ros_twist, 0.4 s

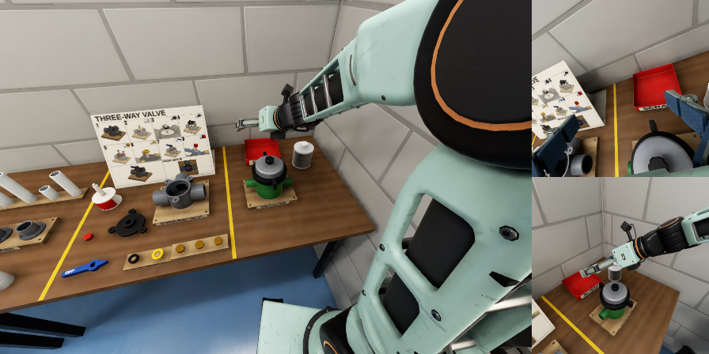R 572 249 264, 64 49 -59, 44 -87 -24, 138. Camera 0 146 613, 69 9 -71, 13 -99 0

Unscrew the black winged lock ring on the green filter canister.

twist: {linear: {x: -0.026, y: -0.020, z: 0.000}, angular: {x: 0.04, y: 0.05, z: 0.15}}
gripper: {position: 0.138}
